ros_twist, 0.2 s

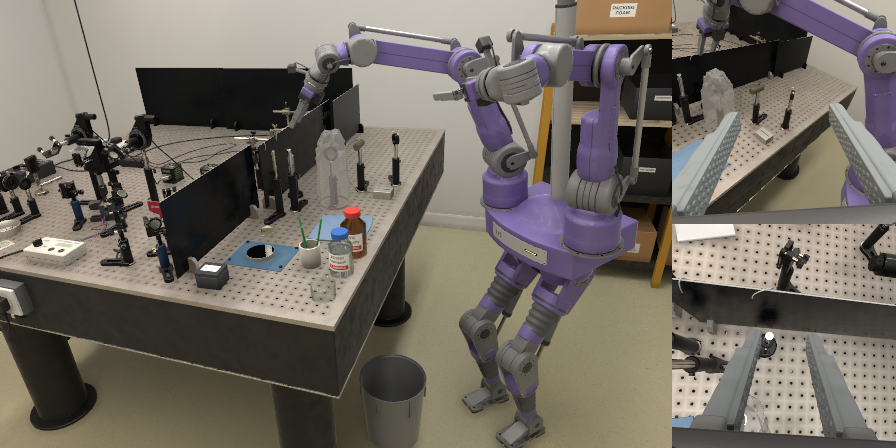R 565 -455 1159, 32 -46 -83, -71 -69 10, 40. L 362 85 1319, -12 -97 -23, -97 6 25, 80. Camera 1097 1045 1576, -35 -82 -45, -90 42 -6

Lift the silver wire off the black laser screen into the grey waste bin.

right_twist: {linear: {x: 0.123, y: 0.000, z: -0.082}, angular: {x: -0.03, y: 0.03, z: 0.04}}
right_gripper: {position: 0.040}
left_twist: {linear: {x: 0.000, y: 0.000, z: 0.000}, angular: {x: 0.00, y: 0.00, z: 0.00}}
left_gripper: {position: 0.080}
